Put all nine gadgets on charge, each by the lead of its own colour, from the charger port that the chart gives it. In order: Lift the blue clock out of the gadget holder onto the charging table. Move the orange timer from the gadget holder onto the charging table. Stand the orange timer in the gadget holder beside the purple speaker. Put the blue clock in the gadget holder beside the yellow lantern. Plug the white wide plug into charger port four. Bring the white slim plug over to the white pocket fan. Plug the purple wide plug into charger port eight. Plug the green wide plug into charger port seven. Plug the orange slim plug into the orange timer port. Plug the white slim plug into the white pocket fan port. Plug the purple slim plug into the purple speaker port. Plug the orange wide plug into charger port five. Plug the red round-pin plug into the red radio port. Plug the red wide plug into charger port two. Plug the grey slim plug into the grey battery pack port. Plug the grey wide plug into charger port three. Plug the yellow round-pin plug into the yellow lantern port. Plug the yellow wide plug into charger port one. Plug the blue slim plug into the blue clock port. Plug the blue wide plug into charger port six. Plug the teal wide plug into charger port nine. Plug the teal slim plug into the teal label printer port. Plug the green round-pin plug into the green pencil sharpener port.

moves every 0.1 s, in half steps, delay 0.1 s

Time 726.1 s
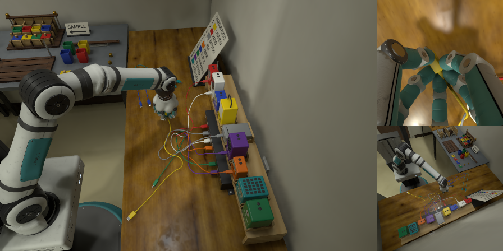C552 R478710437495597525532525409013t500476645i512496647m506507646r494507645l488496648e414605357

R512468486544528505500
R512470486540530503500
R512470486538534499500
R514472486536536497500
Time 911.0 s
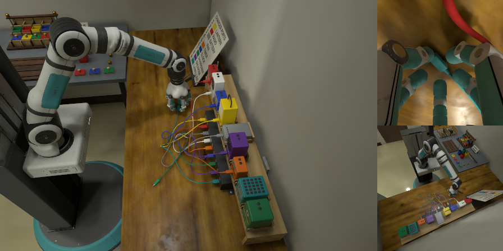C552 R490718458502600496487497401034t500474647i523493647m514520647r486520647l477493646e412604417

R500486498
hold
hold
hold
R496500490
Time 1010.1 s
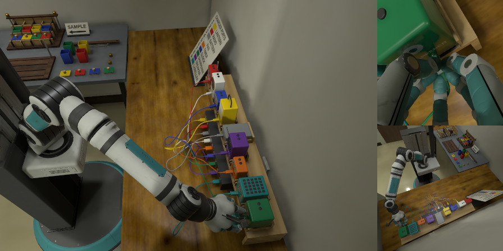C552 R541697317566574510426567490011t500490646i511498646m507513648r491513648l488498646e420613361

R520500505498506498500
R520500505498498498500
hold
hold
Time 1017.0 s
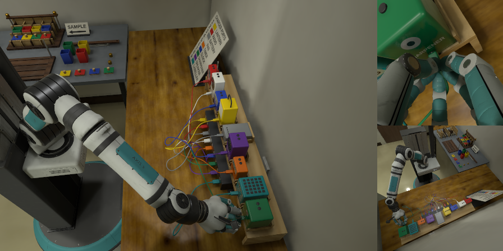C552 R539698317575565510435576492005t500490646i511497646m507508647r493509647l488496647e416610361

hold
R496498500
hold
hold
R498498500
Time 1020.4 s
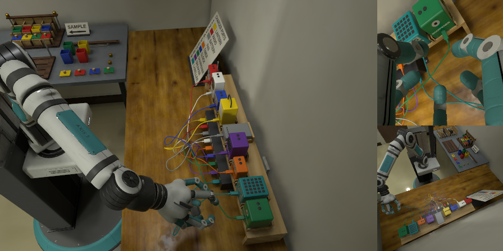C552 R513664314575565510435576492053t500465647i533489647m520528647r480528647l467489646e393595372

hold
hold
hold
hold
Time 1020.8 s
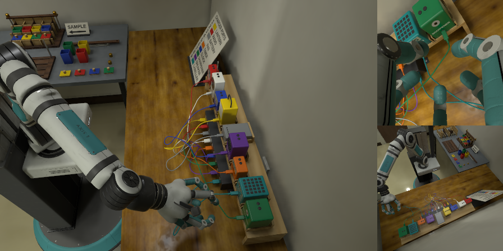C552 R513664314575565510435576492053t500465647i533489647m520528647r480528647l467489647e393595372

hold
hold
hold
hold
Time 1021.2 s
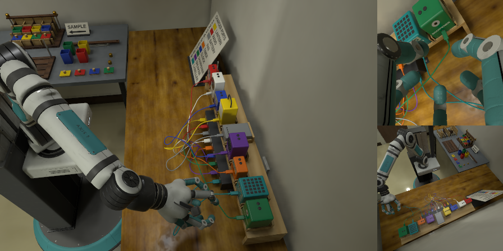C552 R513664314575565510435576492053t500465647i533489647m520528647r480528647l467489647e393595372

done
